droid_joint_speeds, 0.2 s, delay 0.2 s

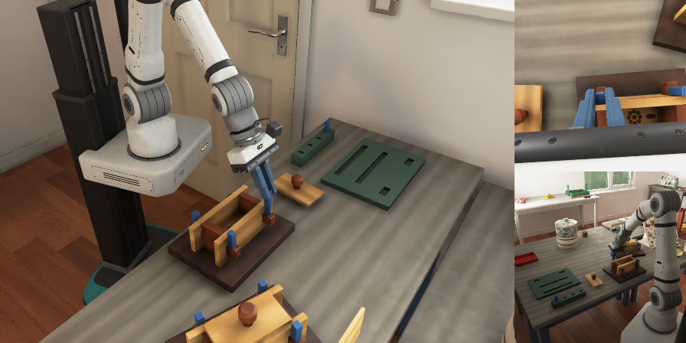R joints 30 11 122 14 23 -24, 507 -230 137, 41 -12 -91, -29 -96 0, 13. Torso joints 409. Base. Camera 740 -938 723, -28 76 -58, 94 35 0

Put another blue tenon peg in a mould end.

[0.00, 0.10, 0.06, 0.13, -0.15, -0.14, 1.00, 0.000, 0.000, 0.000, 0.00]
